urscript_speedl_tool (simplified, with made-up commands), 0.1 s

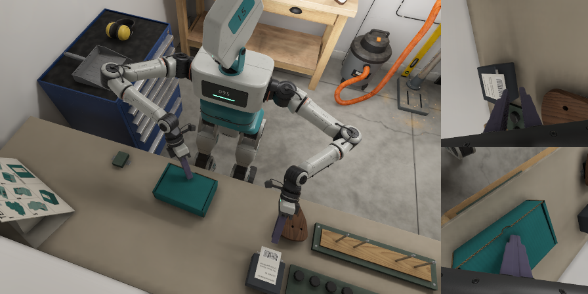R -104 1065 507, 27 86 -43, 43 -51 -75, 0. L 237 1061 249, -22 72 -66, 22 70 68, 22. Base. Camera 1151, 2 85 52, 100 -3 0

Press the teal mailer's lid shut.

right: speedl(in_tool([0.001, 0.036, -0.065, 0.00, 0.00, 0.00]), a=5)
right: rq_move(255)
left: speedl(in_tool([0.008, -0.047, 0.058, 0.00, 0.00, 0.00]), a=5)
left: rq_move(211)
set_base([0.000, 0.000, 0.00])
